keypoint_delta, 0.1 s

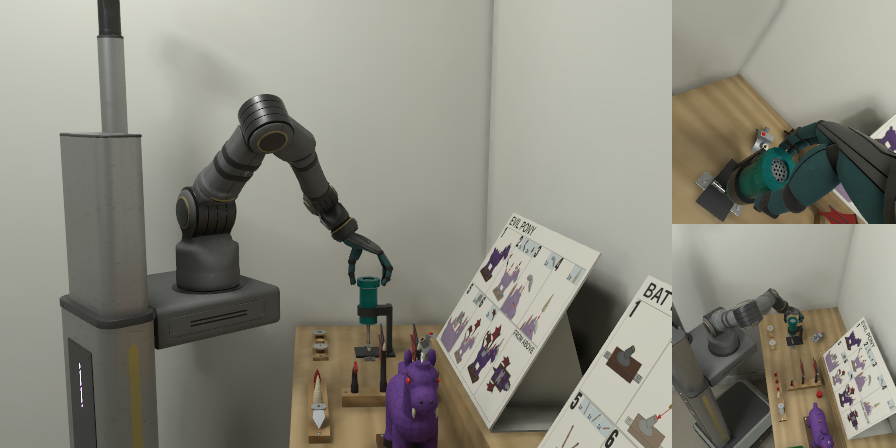R 73 366 1550, 1 100 0, 100 -1 -2, 56, tips 13 5 104, 20 74 105, 5 74 105. Base. Camera 540, 0 15 99, 100 0 0

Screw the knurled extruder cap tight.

R500500499507500502494500501t500506500i500495500m501495500 B500500500
